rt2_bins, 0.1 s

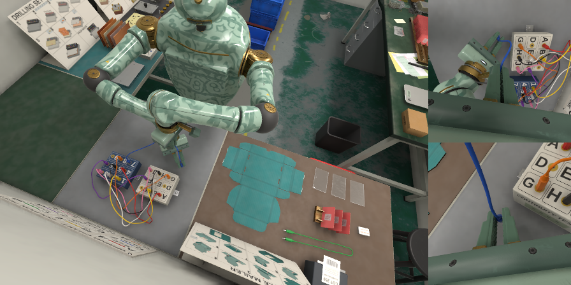R 511 77 62, 46 47 -75, 70 -71 -2, 10. L 512 64 253, 2 -3 -100, 98 -22 3, 2. Base. Camera 761 273 875, -44 -11 -89, -36 93 6

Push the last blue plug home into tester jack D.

0 131 127 145 125 128 123 255 145 125 137 122 120 126 255 128 128 128
